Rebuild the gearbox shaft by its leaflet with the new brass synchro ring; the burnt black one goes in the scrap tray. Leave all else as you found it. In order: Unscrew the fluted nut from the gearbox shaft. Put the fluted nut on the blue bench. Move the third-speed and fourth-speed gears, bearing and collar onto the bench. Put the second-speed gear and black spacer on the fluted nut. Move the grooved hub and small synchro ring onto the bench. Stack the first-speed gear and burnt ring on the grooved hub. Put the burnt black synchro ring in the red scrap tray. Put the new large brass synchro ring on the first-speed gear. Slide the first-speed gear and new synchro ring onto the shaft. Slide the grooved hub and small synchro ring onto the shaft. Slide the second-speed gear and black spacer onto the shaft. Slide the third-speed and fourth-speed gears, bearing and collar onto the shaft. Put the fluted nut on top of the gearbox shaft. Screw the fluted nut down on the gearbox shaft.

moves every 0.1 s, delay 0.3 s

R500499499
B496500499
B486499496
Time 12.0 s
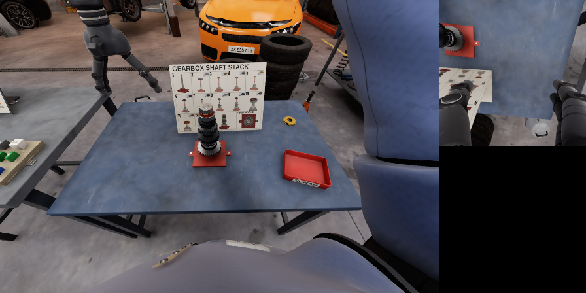C551 R423568372500600500400500494152t500408677i515590678m485590678e529463343

R499498497 B472499493
B459498489
B448498486
B441498485
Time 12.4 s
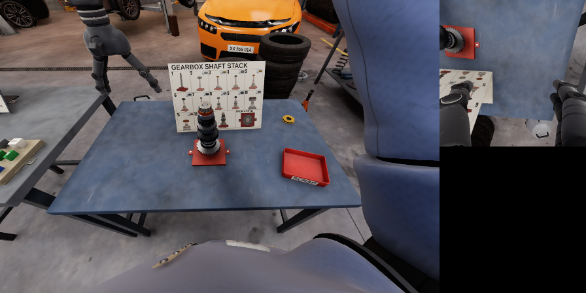C551 R423568371500600500400500494152t500408677i515590678m485590678e529463341

B437498484
B437497484
B441498484
B449498486
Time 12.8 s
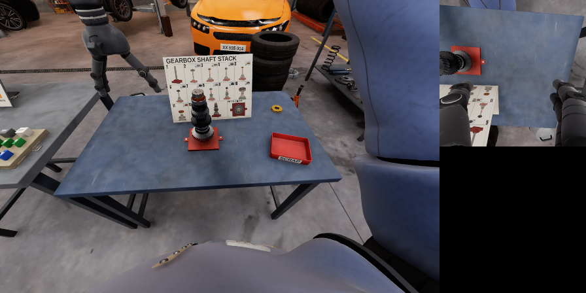C551 R423568372500600500400500494152t500408677i515590678m485590678e529463343

B459498489
B472499493
B487500497
hold
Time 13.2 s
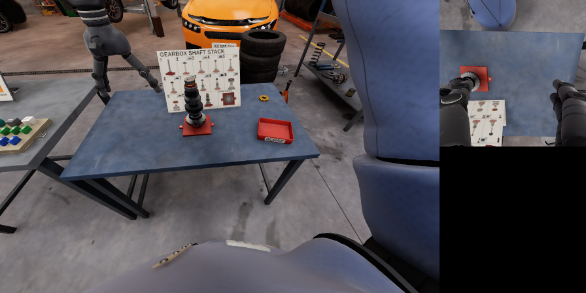C551 R422568373500600500400500494152t500408677i515590678m485590678e528463344

hold
hold
hold
hold
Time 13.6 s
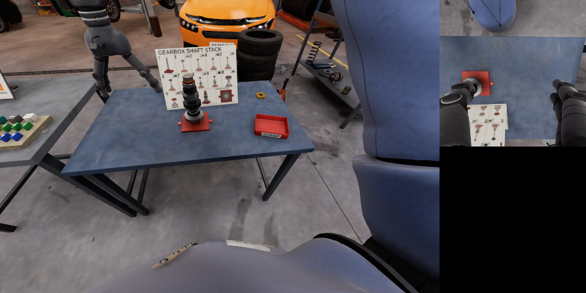C551 R422569373500600500400500494152t500408677i515590678m485590678e529463343

hold
hold
hold
hold
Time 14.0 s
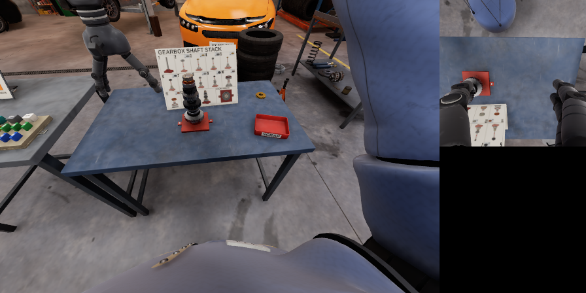C551 R422568372500600500400500494152t500408677i515590678m485590678e529463343

hold
R505496502500511500500t500507500i500493500m500493500e503494496
R512492507500522501500t500512500i500488500m500488500e511492496
R523485513500527501500t500511500i500489500m500489500
R534481520500527501500t500509499i500490499m500490499e532493500
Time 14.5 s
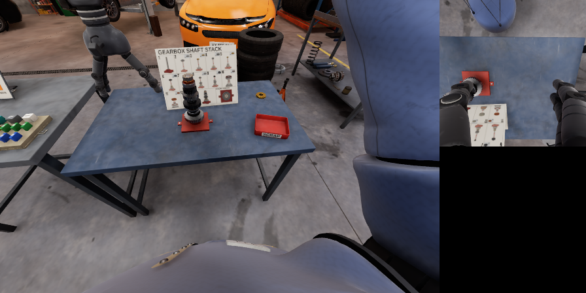C551 R423568372500600500400500495152t500409677i515590678m485590678e529462342

R541480525501527501500t500507499i500489499m500489499e536487496
R544481526501526501500t500506500i500489500m500489500e538491498
R545485526501526501500t500506500i500488500m500488500e537497502
R546490528500527500500t500507500i500488500m500488500e533493496
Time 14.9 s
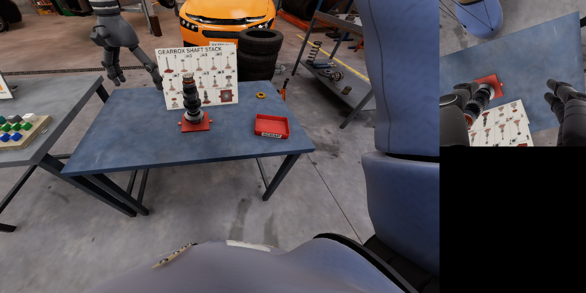C551 R434562379498600500406498534129t500423677i515574678m485574678e542457341

R545494528500527500500t500508500i500488500m500488500e529494496
R543496526500526499500t500508500i500488500m500488500e527501501
R535498521500526499500t500509500i500488500m500488500e523508507
R526499516501525499500t500509500i500488500m500488500e516508507
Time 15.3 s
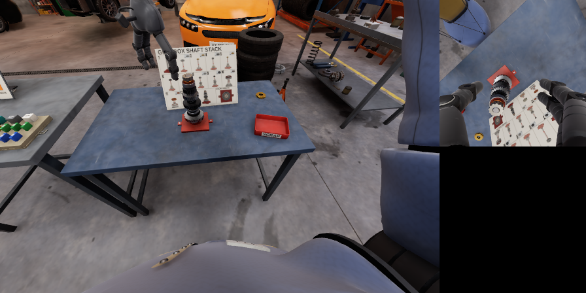C551 R453557391497600502426497567106t500431677i515559678m485559678e556455340

R513500508501516499500t500510500i500488500m500488500e507505504
R504499502t500510500i500488500m500488500
R499498499t500510500i500489500m500489500
Rt500512500i500495500m500495500
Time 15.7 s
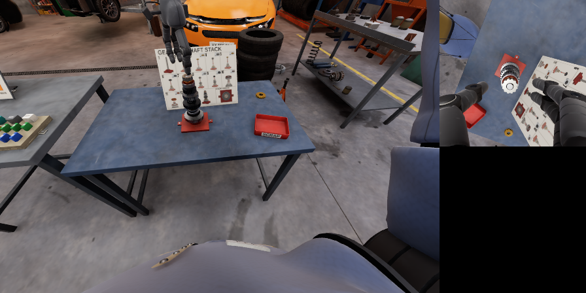C551 R467556400498600503455497589081t500442677i515545678m485545678e564457342

Rt500512500i500496500m500496500
Rt500512500
Rt500502499i500496499m500496499
Rt500508498i500492498m500492498
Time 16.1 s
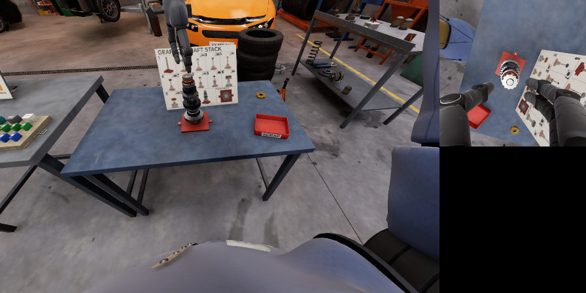C551 R467556400499600503456497590056t500456677i515534678m485534678e564457342

R499498498t500502500i500499500m500499500
R498498497t500508499i500497500m500497500
Rt500500501i500504501m500504501
hold
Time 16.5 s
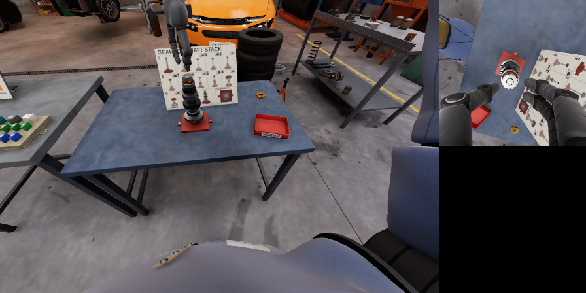C551 R467556400499600503456497590041t500465676i515528677m485528677e564457342

hold
R500503498
R500508496500501500500
R501515495
